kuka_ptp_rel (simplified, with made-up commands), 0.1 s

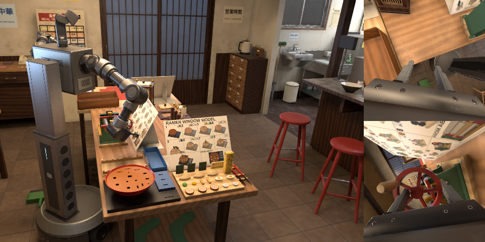R joints -37 75 -82 100 84 42 149, 113 -422 163, 77 61 -20, -25 1 -97, 78. L joints 107 51 -116 130 -49 -1 -89, 433 213 284, 10 -40 -91, -97 -25 0, 53. Torso joints 863. Base. Camera -1264 -1582 941, 82 44 -38, 48 -87 4

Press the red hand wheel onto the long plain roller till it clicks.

R: PTP_REL {A1 -2.12, A2 -2.28, A3 3.34, A4 -2.50, A5 0.01, A6 1.27, A7 2.89}
R: GRIP(39.4)
